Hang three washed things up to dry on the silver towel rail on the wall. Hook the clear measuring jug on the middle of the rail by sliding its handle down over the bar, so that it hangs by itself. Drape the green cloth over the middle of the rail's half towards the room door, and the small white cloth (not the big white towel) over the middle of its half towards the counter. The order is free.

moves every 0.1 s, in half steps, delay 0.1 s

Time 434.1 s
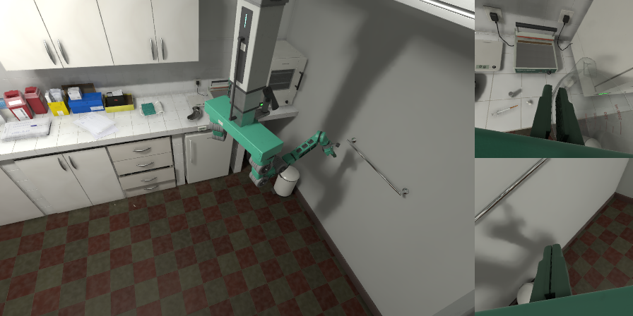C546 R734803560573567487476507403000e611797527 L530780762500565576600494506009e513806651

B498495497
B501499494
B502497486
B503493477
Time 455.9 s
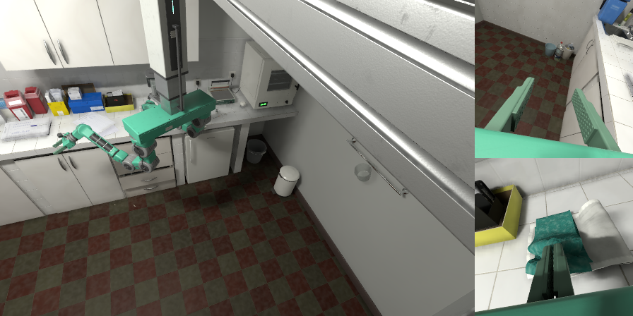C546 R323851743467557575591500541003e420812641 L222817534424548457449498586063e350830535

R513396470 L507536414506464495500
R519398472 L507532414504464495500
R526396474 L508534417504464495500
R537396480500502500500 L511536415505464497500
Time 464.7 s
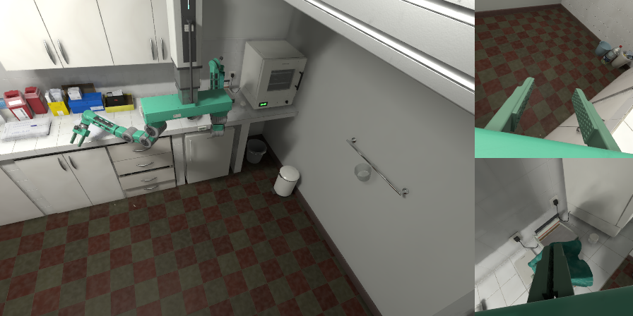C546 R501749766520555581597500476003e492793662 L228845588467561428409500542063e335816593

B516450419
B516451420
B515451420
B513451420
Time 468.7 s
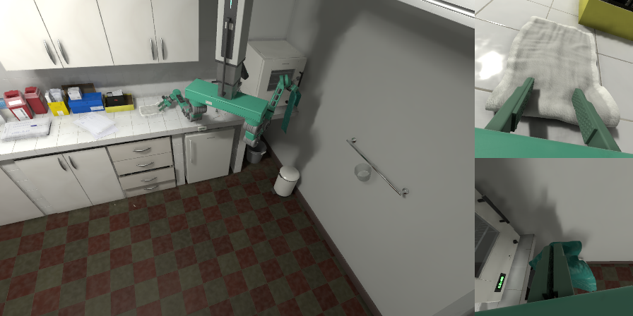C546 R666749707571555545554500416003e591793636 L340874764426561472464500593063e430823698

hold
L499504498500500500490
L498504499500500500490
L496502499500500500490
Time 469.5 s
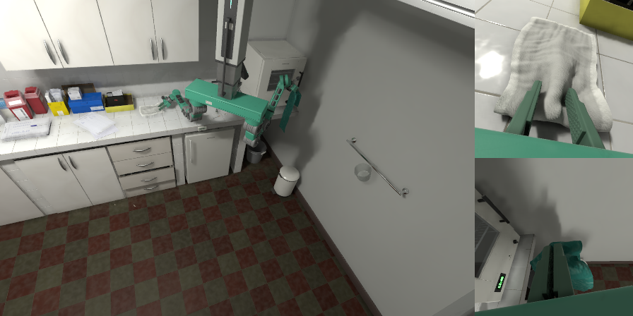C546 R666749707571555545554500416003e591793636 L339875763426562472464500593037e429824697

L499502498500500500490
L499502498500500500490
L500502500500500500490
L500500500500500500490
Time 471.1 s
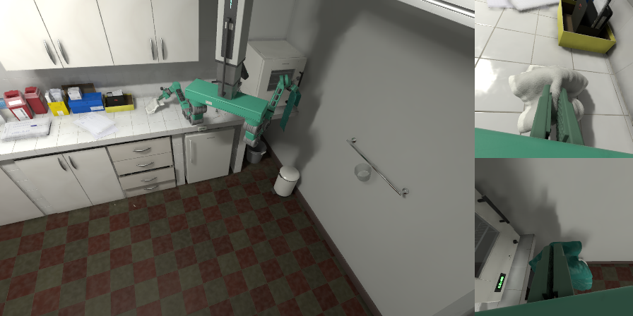C546 R666749707571555545554500416003e591793636 L340845764423562485481499598009e432825691

L546412501499526504500
L552418499499526504500
L559422499501526504500
L566424501501528504500
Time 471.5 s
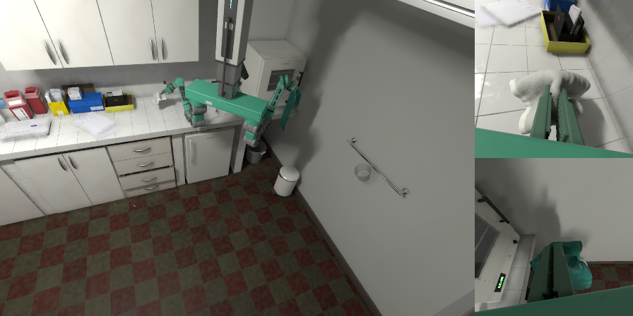C546 R666749707571555545554500416003e591793636 L351827764420560500500499600009e437826686

L571428500501530504500
L571430500501530504500
Re500502500 L571432498501528504500e525494472
L567436499499526504500
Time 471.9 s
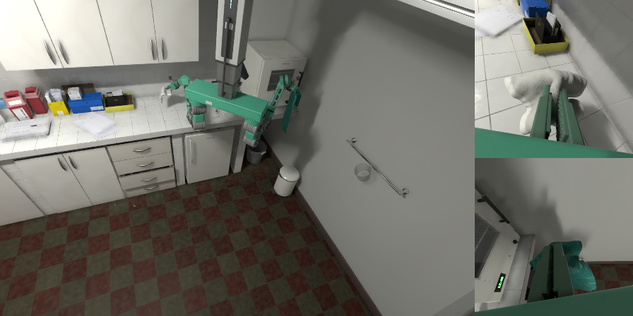C546 R666749707571555545554500416003e591793636 L366811764420557518522499598009e444828679

L563438500499526502500
L552452499499522502500
L538464499501516502500
L523478501501510502500
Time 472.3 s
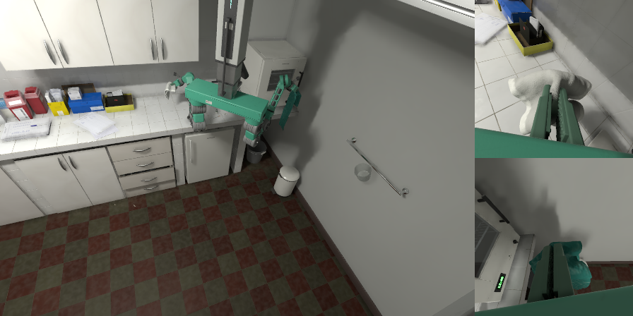C546 R666749707571555545554500416003e591793636 L379799763423555532538500593009e447826675

hold
L502496501500502500500
hold
hold
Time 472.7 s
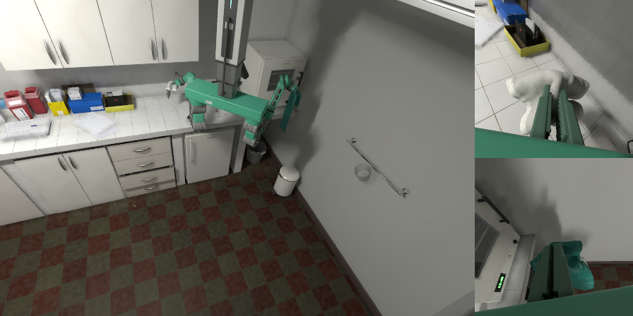C546 R666749707571555545554500416003e591793636 L381797764423554534540500591009e448826675

hold
L499502502500502500500 B499498500
B496494499
B493489497
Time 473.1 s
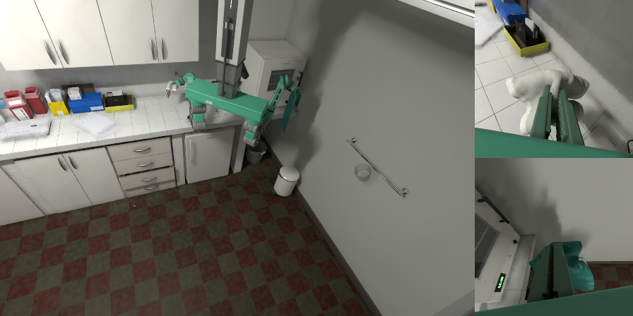C546 R667749707571555545554500416003e591793636 L381797763423554534541500591009e448826674

B490483495
L502500499 B486477493
B483472492
B480468491
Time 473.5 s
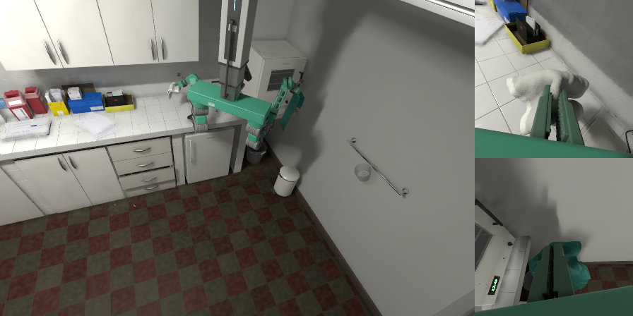C546 R674749696572555544552500415003e596793628 L389797758424554536542500591009e454826668

B478464490
B475459489
B472454488
B470451486
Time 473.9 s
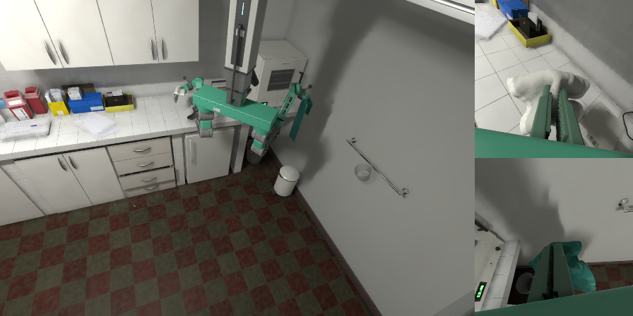C546 R688749675573555541549500413003e607793611 L405797745425554538545500589009e466826655

B468449485
B466446485
B465443485
B464441484
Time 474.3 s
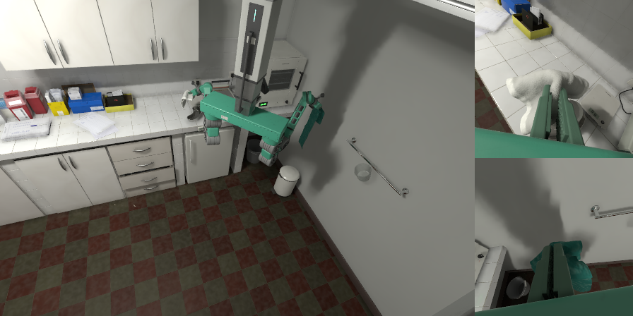C546 R706749645575555538545500411003e622793585 L427797728427554541549500587009e483826636

B463440483
B463440483
B462439483
B462439483
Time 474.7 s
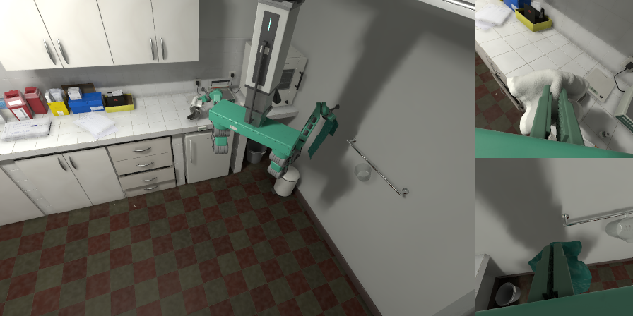C546 R726749609576555534541500409003e639793554 L451797707429554545554500584009e503826612

B463439483
B464441484
B464442484
B465444484
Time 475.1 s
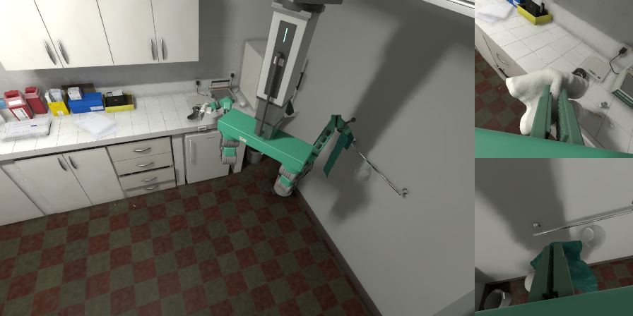C546 R743749573578555530536500407003e653793522 L474797685432554549558500582009e520826587

B467447485
B469450486
B471452487
B473456488
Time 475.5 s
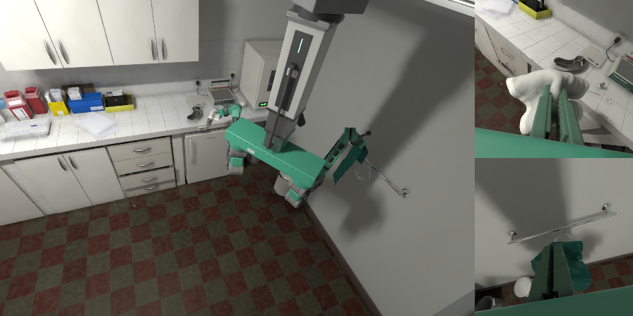C546 R756749540579555527532500405003e665793493 L493797664434554552561500579009e535826564

B476460489
B478465490
B481470491
B484475493
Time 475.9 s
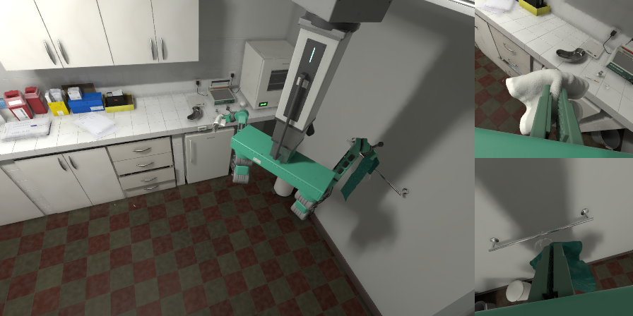C546 R765749516580555524529500404003e673793471 L506797648436554554564500577009e546826546

B488480494
B491485496
B494490497
B497495499
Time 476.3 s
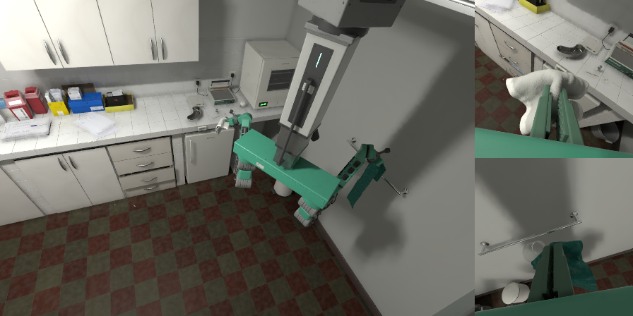C546 R769749504581555523527500404003e676793459 L512798641436554555565500576009e551826537

hold
hold
hold
hold
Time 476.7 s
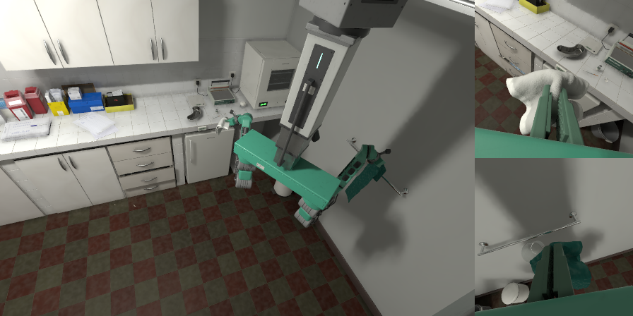C546 R770749504581555522527500404003e677793458 L512797640437554555565500576009e551826535

hold
hold
L500500500
hold
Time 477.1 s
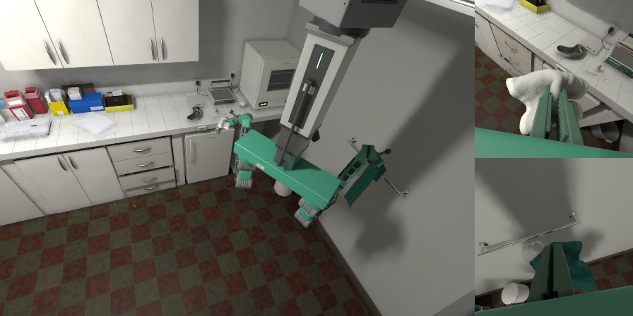C546 R770749504581555522527500404003e677793458 L512797640437554555565500576009e551826535

hold
hold
hold
hold
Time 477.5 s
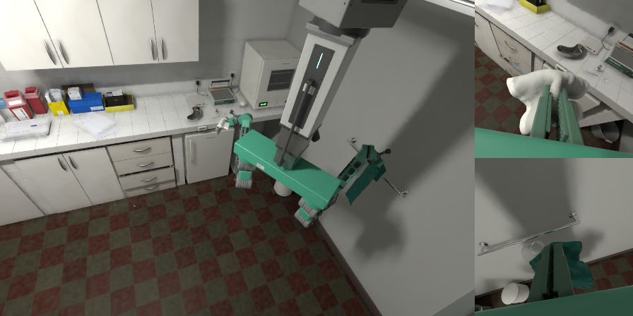C546 R770749504581555522527500404003e677793458 L512797640437554555565500576009e551826535

hold
hold
hold
hold
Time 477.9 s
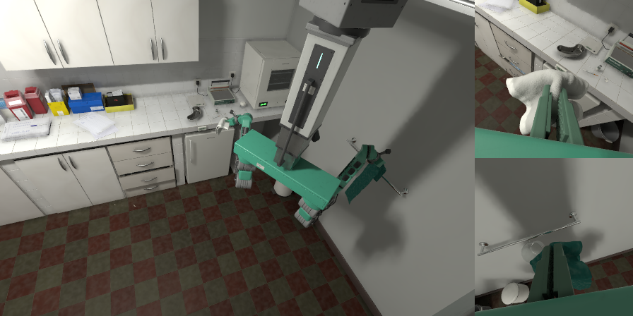C546 R770749504581555522527500404003e677793458 L512797640437554555565500576009e551826535

hold
hold
hold
hold
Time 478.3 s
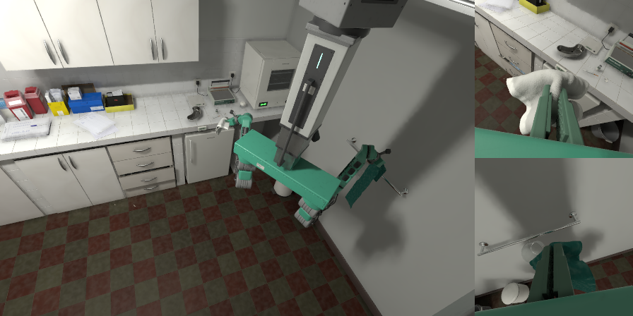C546 R770749504581555522527500404003e677793458 L512797640437554555565500576009e551826535

hold
hold
hold
hold
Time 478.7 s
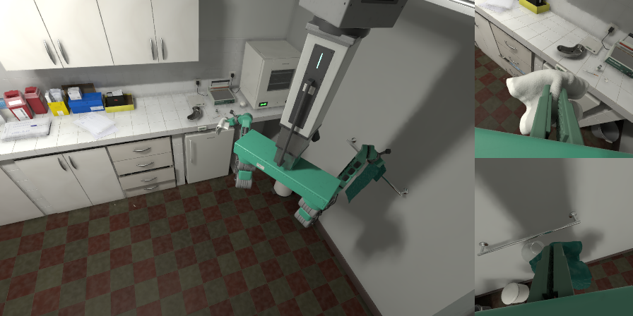C546 R770749504581555522527500404003e677793458 L512797640437554555565500576009e551826535

hold
hold
hold
hold
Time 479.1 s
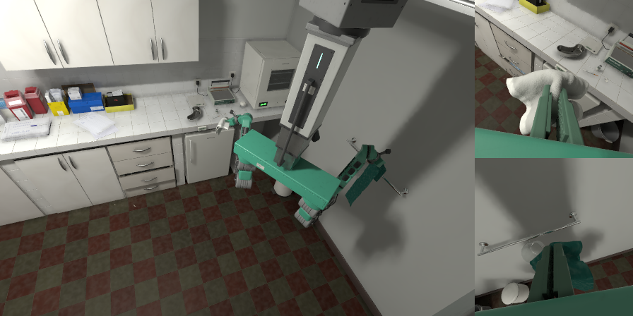C546 R770749504581555522527500404003e677793458 L512797640437554555565500576009e551826535

hold
hold
hold
hold
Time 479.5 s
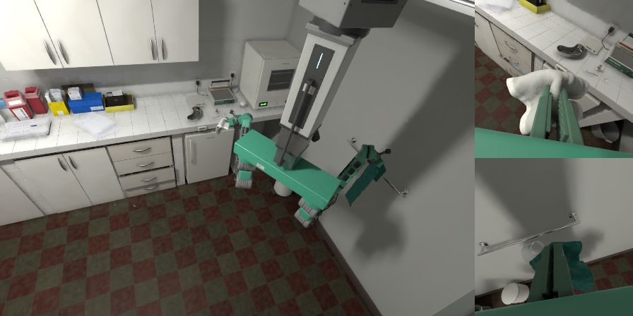C546 R770749504581555522527500404003e677793458 L512797640437554555565500576009e551826535

hold
hold
hold
R521506508500500500500e515502506 L522492509500508500500
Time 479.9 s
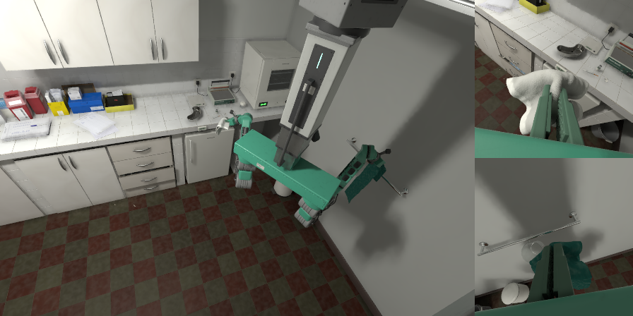C546 R770749504581555522527500404003e677793458 L512797640437554555565500576009e551826535

R543514517e528504512 L546484520500516500500
R563520525500498500500e542504519 L571474529500526500500
R577522529500496500500e545498518 L586468534500532500500
R586526532500496500500e548494514 L597466537500534500500
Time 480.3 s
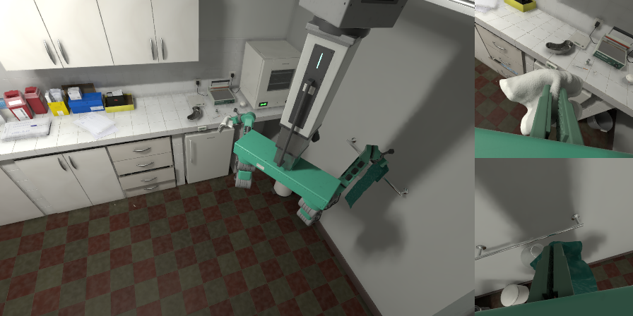C546 R780753508580555523528500404003e682794460 L523794645444554563575500566009e553825537

R590526535500496500500e543484511 L601464540500536500500e510490509
R592530536 L603464541500538500500
R594530536500496500500 L605462540501538498500
R592530536 L603464539501536498500
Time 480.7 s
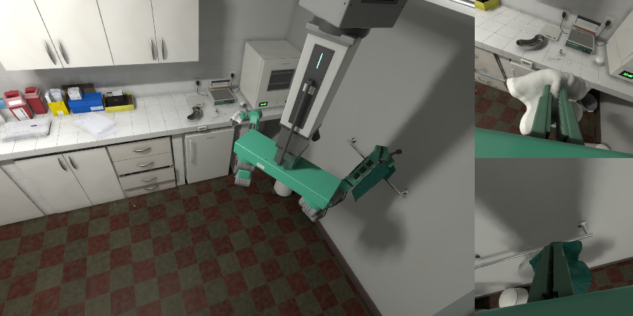C546 R799759515579556525531500405003e692790463 L545786653462554575589501545009e557821541

R594528534502496501500 L604464537500536500500
R594528536502496501500 L604464537500538500500
R592528536500496500500 L604464537501538498500
R588536534500496500500 L604464537501538498500
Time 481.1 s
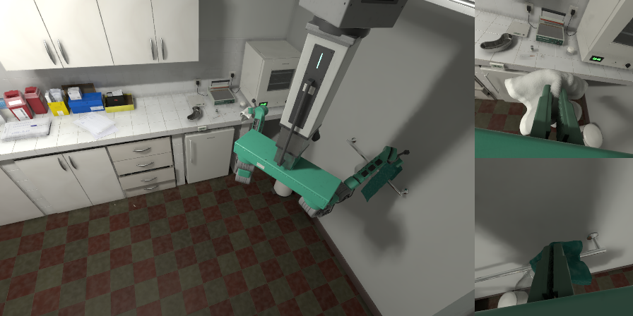C546 R819765523577557528534500406003e701782466 L567778662482555582598500521009e562815548

R580542532500496500500 L604464535500536500500
R554560522499498504500 L595466530502534501500
R528578512498500506500 L584470527502530499500
R513590506498500508500 L563478521501524498500
